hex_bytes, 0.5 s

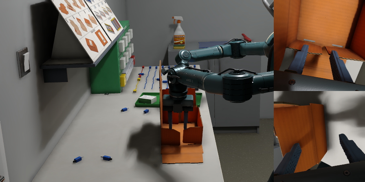R 157 567 1845, -17 71 -68, -7 68 73, 77. L 123 585 1537, -2 99 14, 99 4 -11, 44. Base. Camera 667, -2 28 96, 100 6 0

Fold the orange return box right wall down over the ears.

7C9615AC568B7F680286B800800800800800800976800800800
